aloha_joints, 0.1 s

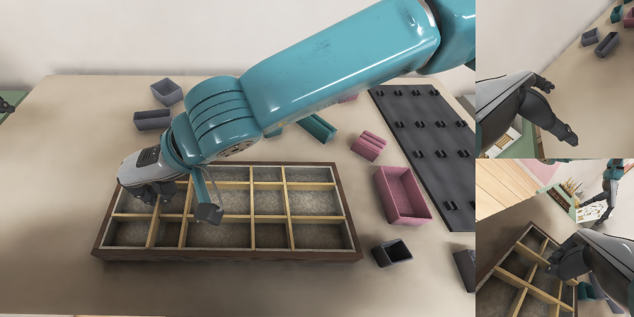R joints 122 6 -108 114 -107 31 -141, 370 139 48, 1 9 -100, 12 99 10, 0, tips 15 37 124, 21 51 126, 4 54 125. L joints 15 71 29 125 72 -91 24, 456 427 126, 0 0 -100, -100 0 0, 96, tips 15 12 123, 21 -106 124, 4 -106 125. Torso joints 172. Base. Head 0 54. Camera 203 0 394, 59 0 -81, 0 -100 0
[0.267, 1.238, 0.509, 2.175, 1.265, -1.593, 0.416, 1.00, 0.015, 0.012, 0.123, 0.021, -0.106, 0.124, 0.004, -0.106, 0.125, 2.136, 0.104, -1.890, 1.993, -1.874, 0.535, -2.460, 0.00, 0.015, 0.037, 0.124, 0.021, 0.051, 0.126, 0.004, 0.054, 0.125, 0.172, 0.000, 0.000, 0.000, 0.000, 0.941]

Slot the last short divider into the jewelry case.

[0.268, 1.238, 0.509, 2.175, 1.265, -1.594, 0.416, 1.00, 0.015, 0.012, 0.123, 0.021, -0.106, 0.124, 0.004, -0.106, 0.125, 2.123, 0.094, -1.913, 1.989, -1.912, 0.523, -2.434, 0.00, 0.015, 0.057, 0.116, 0.019, 0.035, 0.118, 0.005, 0.049, 0.123, 0.171, 0.000, 0.000, 0.000, 0.001, 0.941]
